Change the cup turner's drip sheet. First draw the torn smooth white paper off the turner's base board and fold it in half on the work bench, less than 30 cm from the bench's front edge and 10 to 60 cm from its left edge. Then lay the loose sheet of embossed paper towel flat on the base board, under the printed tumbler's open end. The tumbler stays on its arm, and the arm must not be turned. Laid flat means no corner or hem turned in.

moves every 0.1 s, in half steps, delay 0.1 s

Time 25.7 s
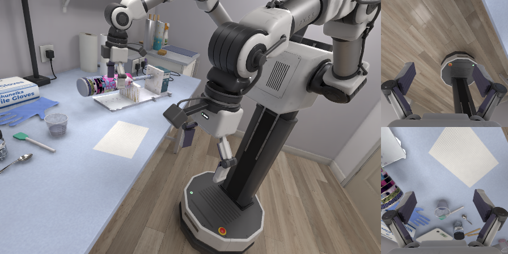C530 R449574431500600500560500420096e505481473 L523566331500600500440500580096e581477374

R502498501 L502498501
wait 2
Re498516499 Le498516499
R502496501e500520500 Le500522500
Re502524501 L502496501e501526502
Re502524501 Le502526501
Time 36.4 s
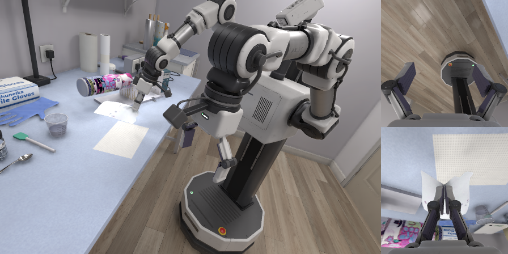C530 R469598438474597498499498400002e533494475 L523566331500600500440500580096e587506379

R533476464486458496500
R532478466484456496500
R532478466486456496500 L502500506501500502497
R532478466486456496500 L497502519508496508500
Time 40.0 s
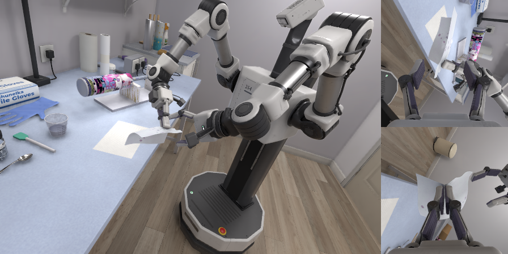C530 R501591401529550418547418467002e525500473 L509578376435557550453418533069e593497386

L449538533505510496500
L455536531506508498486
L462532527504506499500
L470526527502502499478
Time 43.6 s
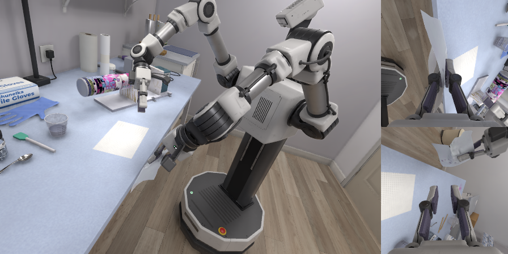C530 R477583407522560423505421439023e515499486 L500599357453587515416451522001e580507387

R471524471527542461497 L508566471488486480500
R469526471525544462495 L493576491
R469526471523546462500 L476568505499498498500
R469526471521550465497 L457548510501500510500
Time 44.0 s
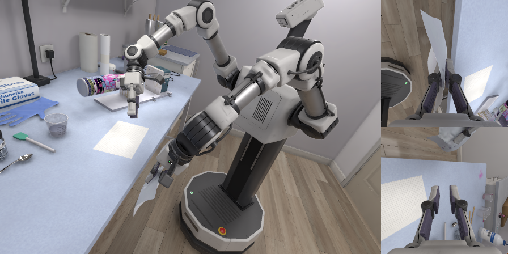C530 R471587402517567428473432431018e514504480 L499611355458590510412457520001e575515386

R469524471519552465500 L446528515503500518500
R469524471518552468500 L440518517505500526500
R469524471516552468500 L436512516507500533500
R469526469516552468495 L434514517508500537500
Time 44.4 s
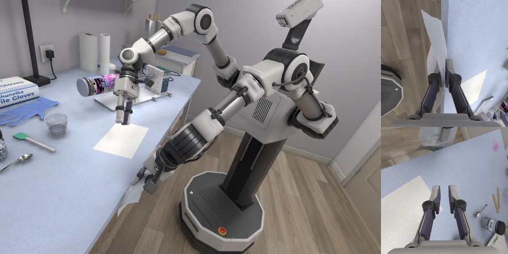C530 R465592396509572432438451439015e513509474 L488616358446583513419445519001e570523385

R469526469514552467500 L433512515507498540500
R467524470512554468500 L433510515508500537500
R467524472508556469500 L433506515508500537500
R469524471504556470500 L434504517507500531500
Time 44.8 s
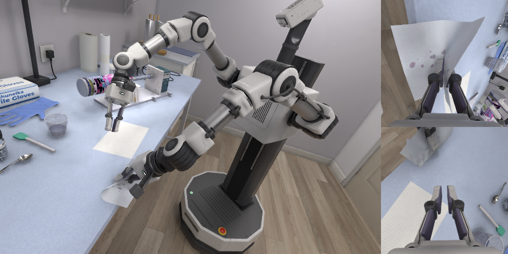C530 R458597390503577436412471462010e511516469 L475619361429568517433427515001e566532384

R469526469501558473500 L436502516505500526500
R469526469501558473490 L434500517503500518500
R469526471501558473500 L434500517502500516500
R472522473501554473500 L438498515502500514500
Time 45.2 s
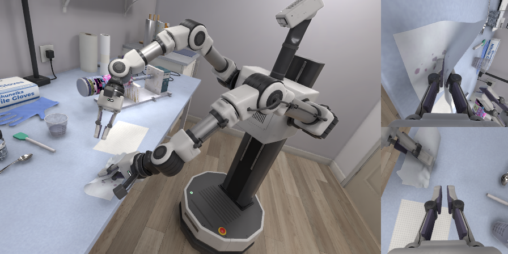C530 R452603384493578438401489497000e510524464 L462619364421558519443419513001e562542385

R477518477500544479500 L448500515504500513500
R484512486500530485500 L463500510503500510500
hold
R500500500499506498500
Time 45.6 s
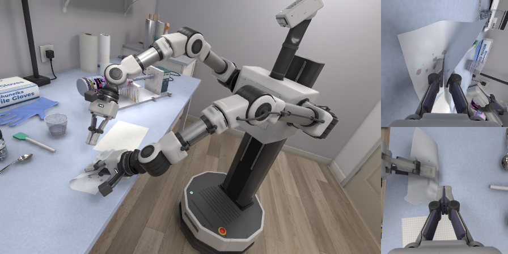C530 R448605381489579440402500518000e509529462 L454620365418553520448415512001e560550385

R502498501
hold
hold
R510514497
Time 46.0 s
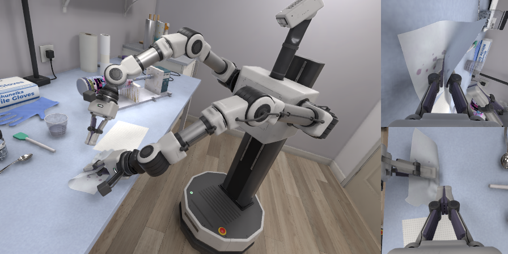C530 R448605381488579440402500519000e509529461 L454620365418553519448415512001e560550385

R517530493
R524548489
R524550489
R523546492
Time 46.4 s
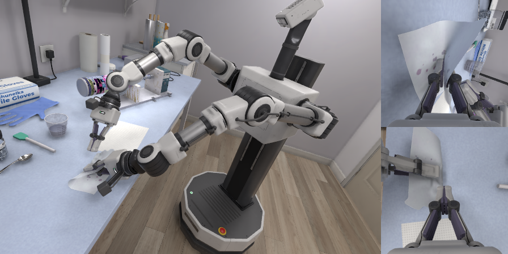C530 R452614379488579440402500519000e510532459 L454620365418553519448415512001e560550385

R515536496
R510528497
R504520499
hold
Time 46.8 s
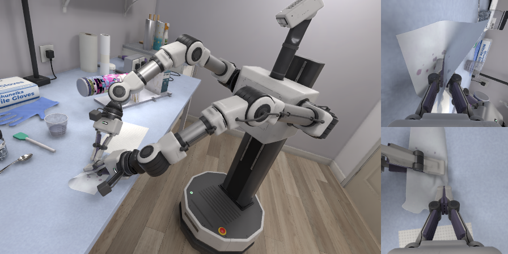C530 R453619378488579440402500519000e510535457 L454620365417553519448415512001e560550385

hold
hold
R502502501 L503494503500500500510
L503488503500500500508
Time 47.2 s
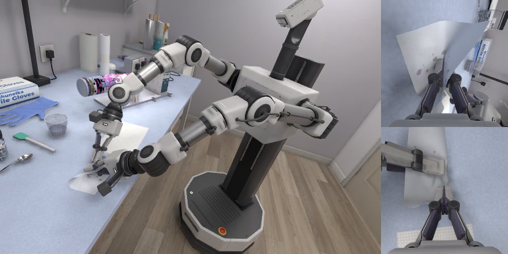C530 R453619378488579440402500519000e509536457 L454619365417553519448415512002e560550385

hold
L506492500
L522484496
L542472492
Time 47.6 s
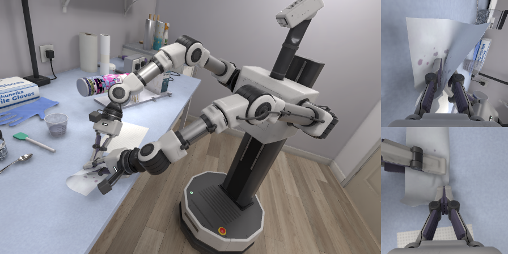C530 R453619378488579440402500519000e509536457 L455618365418553519448415512009e561548385

R505502503 L563458488
L577450487
L584444482500500500500
L581442484501498504496
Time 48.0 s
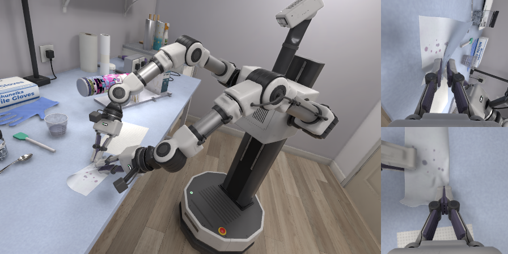C530 R453619378488579440402500519000e510536457 L468609362417553519449415512009e566531384

L547444491504494513497
L510450497505488524491
L462468506505488526500
L431486513503490520500
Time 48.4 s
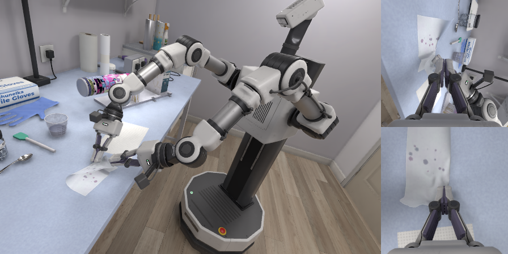C530 R453619378488579440402500519000e510536457 L471600361410542515459409507000e569524385

L410506519
L404514521499498504500
L420516518499498502500
L441510512
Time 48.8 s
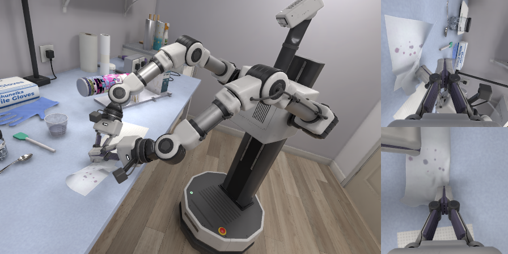C530 R453619378488579440402500519000e510536457 L453603365408538513462407505000e562537388

L471504506
hold
hold
hold
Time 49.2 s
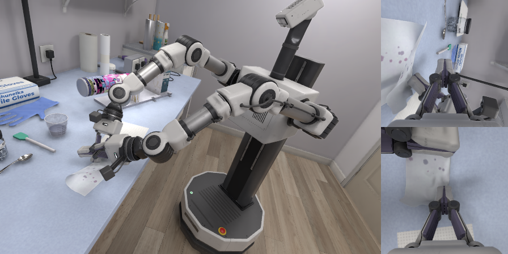C530 R453619378488579440402500519000e510535457 L450603365408538513463407505000e561541388

L499516502
L495536505
L495550505
L501548504500502500500
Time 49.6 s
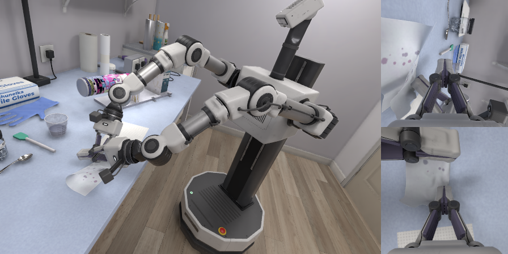C530 R453619378488579440402500519000e510536457 L449609366408538513463407505000e560546388

L507546504
L511546503
L509538495500498500500
L504530486500494500500
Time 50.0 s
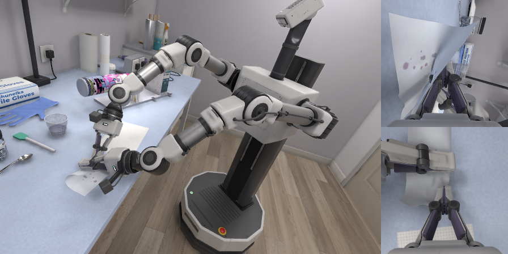C530 R453619378488579440402500519000e510536457 L450617366408538513463407505000e559552387

L497516474500488500500
L493508469500484500500
L490498463500482500500
L491498461500482500500
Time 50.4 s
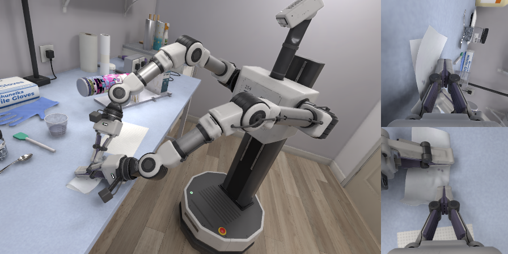C530 R453619378488579440402500519000e510535457 L449620360408538505462407502000e559556386

L489498460501482502500
L489498461501482502500
L490498463498482501500
L492498463498482501500
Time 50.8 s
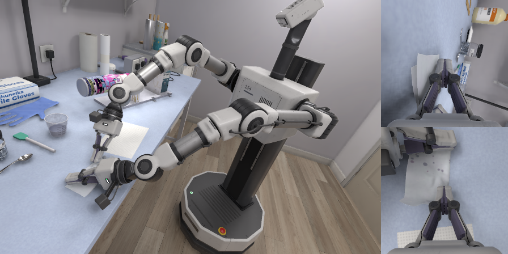C530 R453619378488579440402500519000e510535457 L446620352407537495463407498000e559561384

L492498465500482500500
L493498469500484500500
L497496482
hold
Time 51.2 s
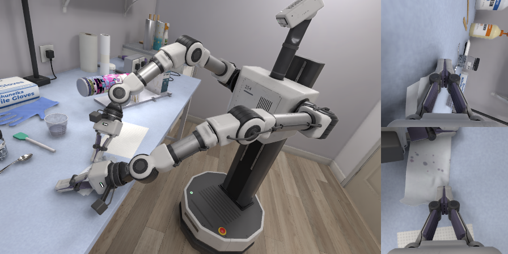C530 R453619378488579440402500519000e510535457 L444620346408538486463407494000e559567384

hold
hold
hold
hold
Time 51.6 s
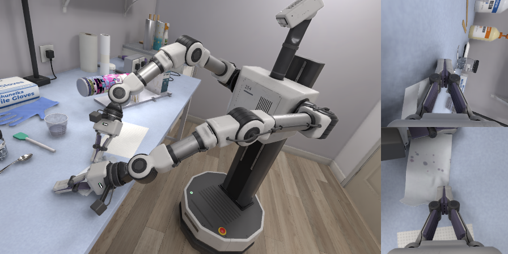C530 R453619378488579440402500519000e510535457 L443620346408538486463407494000e559567384

R502484501 L509484495
R503464503 L515466485500500500510
R507434517 L530450481500506500507
R512420536502498499513 L548446485500514500508
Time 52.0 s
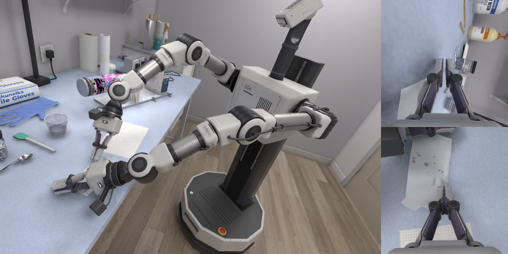C530 R453614379488579440402500519000e511531458 L445615343408538487463407495010e560562383

R517432566513494494500 L566460498500526500500
R523462589528488490529 L577478514499534498509
R525494609543484484500 L581492523499540498500
R527512617553482483525 L580494525499540498509
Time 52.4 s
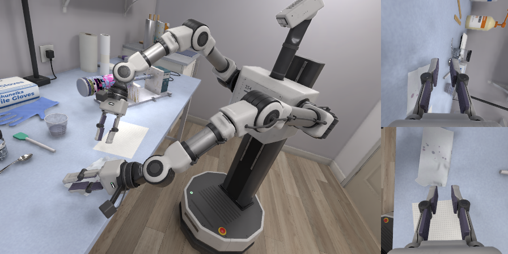C530 R457605393496587451401503513032e512520465 L457610344408538504462407502021e565547377

R526518622562484483500 L582494525501542498500
R526518622567488487524 L582494525501542496509
R526516622573494494500 L583494522501542496500
R526516622575498500523 L583494522499542498508
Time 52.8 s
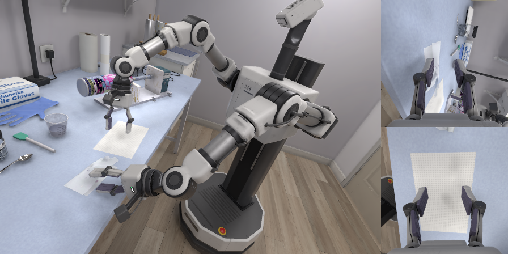C530 R461609415507599488401508507067e512518466 L472609348412539527462408512038e571539370

R524516616574502504500 L581494523499542498500
R520516607569502508508 L577494522499540498504
R513528577550502507500 L566496519499534498500
R508540543530500504500 L550498515499528498500
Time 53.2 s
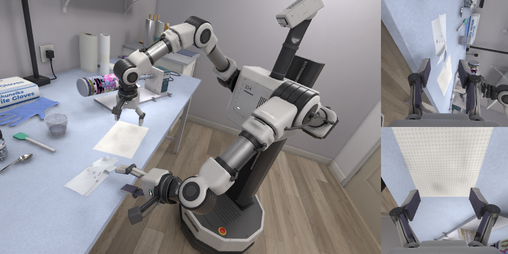C530 R465612434504596529401501510085e515519463 L486608351421540546466408521050e577536365

R505546517 L530498510
R502542506504500501500
R501530504
R503520503
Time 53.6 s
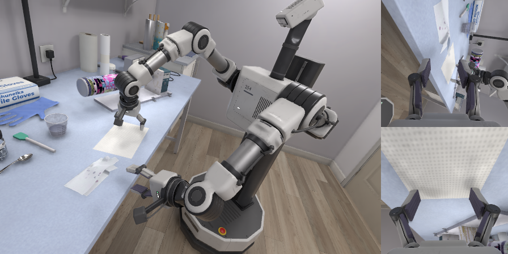C530 R465620436504594534401500511085e513524461 L489608352425541552467409523050e578536364

R502510501
hold
R501500502
hold
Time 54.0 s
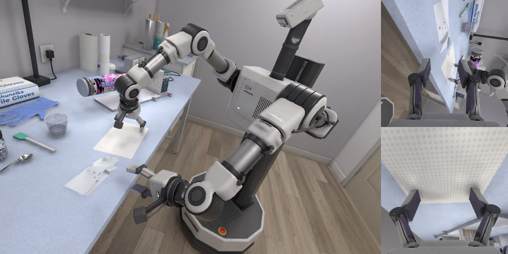C530 R466622436504594534401500511085e513525460 L489608352425541552467409523050e578536363

hold
R493500506500494500500
R481502514500484500500
R465502524500474500500
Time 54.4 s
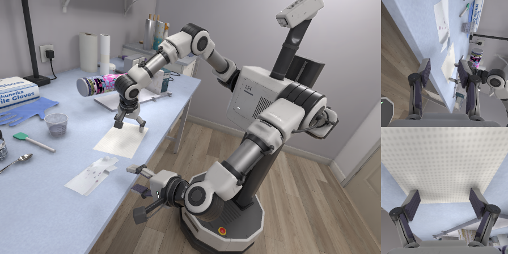C530 R464622437502594534400500507085e512525461 L489608352425541552467409523050e578536363

R457502531500468500500
R449502533500464500500
R449502533500464500500
R449504533500462500500
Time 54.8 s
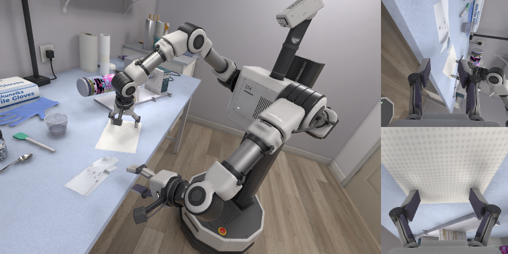C530 R455622442495594534401500485086e508525465 L489608352425541552467409523050e578536363

R450502535501462502500
R453502532501466502500
R460502528501470502500
R472502520500478500492
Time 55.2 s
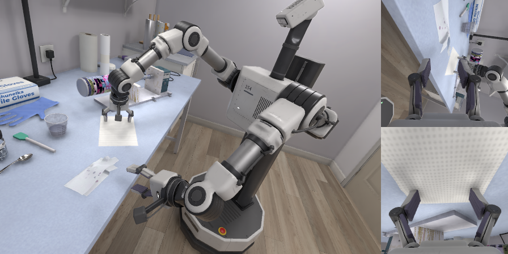C530 R447622447488594532407500464086e505524470 L489608352425541552467409523050e578536363

R485504513
R494504508501496502490
R498506507
R498506509501500502490
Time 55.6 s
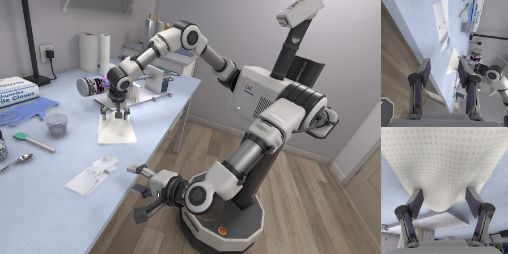C530 R445621449486594531409500459076e504524471 L489608352425541552467409523050e578536363

hold
hold
hold
R496510516
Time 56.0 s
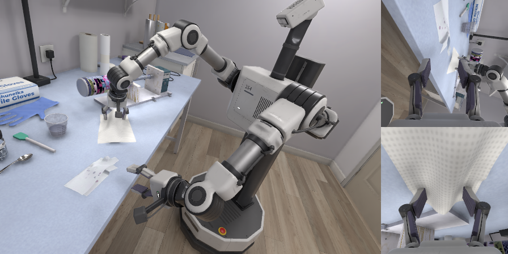C530 R444621449486594531409500459067e504524471 L489608352425541552467409523050e578536363

R492512523500500500503
R488512530 L501498502
R488512532502500499504
R488510532
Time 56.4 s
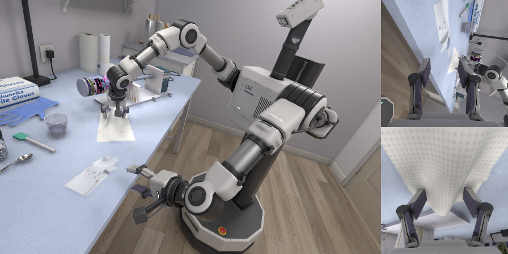C530 R443621453486594531409500459075e502523474 L489608352425541552467409523050e578536363

R490510530
R489510528
R491508526
R495490518
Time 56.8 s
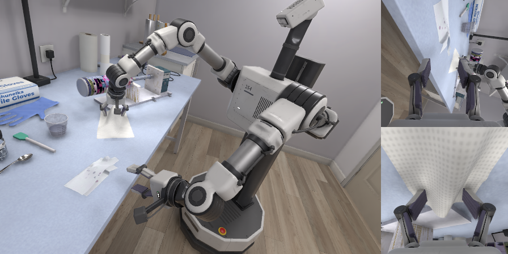C530 R441622457486594531409500459074e500523477 L489608352425541552467409523050e578536363

R502472506500500500500
R514462477496500499500
R530464444493500498500
R543476415491500496500
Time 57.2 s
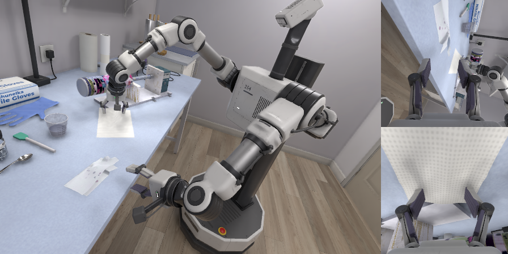C530 R442617454487595529409500459075e503520476 L489608352425541552467409524050e578536363

R548490399490500494500
R551498392488500495500
R551500392488502493500
R550502397486500496500
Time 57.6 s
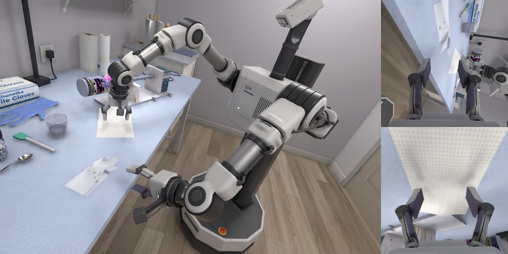C530 R451615434490597523409500459075e510522465 L489608352425541552467409523050e578536363

R545508408488500495500
R530522437491500496500
R516536468
R505538495
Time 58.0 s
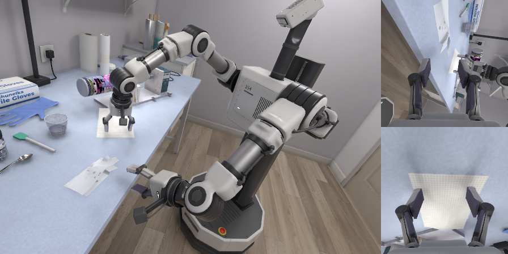C530 R457619421492598518409500459075e513527459 L489608352425541552467409523050e578536363

R502528501
R501512504
hold
hold
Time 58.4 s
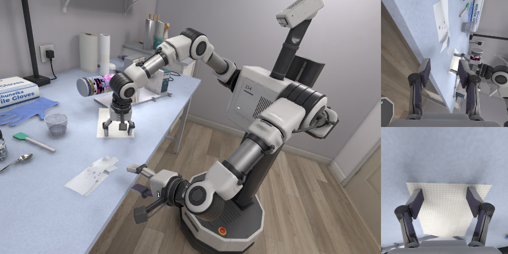C530 R457621421492598517409500459076e512529458 L489608352425541552467409523050e578536363

hold
hold
R501508512500496500500
R503506526500492500500
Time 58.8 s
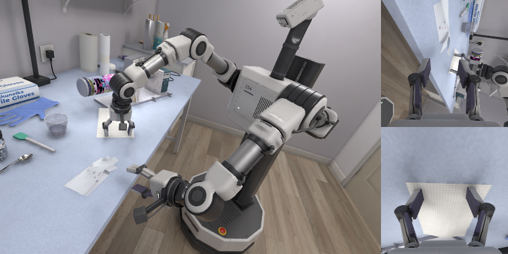C530 R457621421492598517409500459076e512529459 L489608352425541552467409523050e578536363

R503504541500486500500
R503502549502482499500
R504502551502482499500
R504502551502482499500
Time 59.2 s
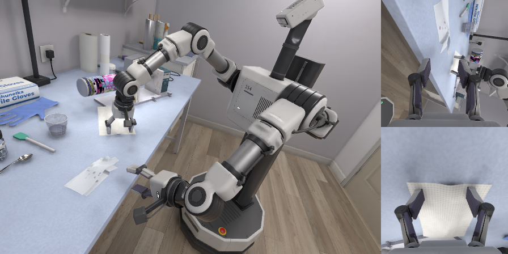C530 R457621429490598516414499450076e512523462 L489608352425541552467409523050e578536363

R504502551502482499500
R502502551502482499500
R502502551500482500500
R500502552500484500500
